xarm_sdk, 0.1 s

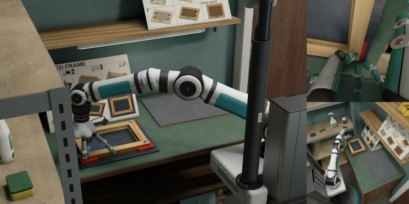R 402 642 46, -5 5 -100, -74 67 7, 23, tips 0 -17 144, 112 -36 129, 12 17 146, -12 16 146, -113 -37 129. Base. Camera -1057 875 976, 84 -31 -44, -35 -94 -2
arm.set_servo_cartesian([401.5, 642.2, 45.6, 176.1, 0.3, -132.2])
arm.set_gripper_position(121)
arm.move_thumb(0.0, -17.1, 144.4)
arm.move_index(112.4, -36.4, 129.3)
arm.move_middle(11.9, 16.7, 146.1)
arm.move_ring(-11.9, 16.3, 146.4)
arm.move_little(-112.5, -36.7, 129.4)
base.move(0.0, 0.0, 0.0)

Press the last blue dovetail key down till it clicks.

arm.set_servo_cartesian([399.7, 644.2, 49.1, 175.6, 0.1, -132.1])
arm.set_gripper_position(137)
arm.move_thumb(0.0, -22.7, 148.5)
arm.move_index(112.0, -36.3, 129.4)
arm.move_middle(12.1, 16.8, 146.1)
arm.move_ring(-11.9, 16.4, 146.4)
arm.move_little(-112.1, -36.8, 129.7)
base.move(0.0, 0.2, 0.0)
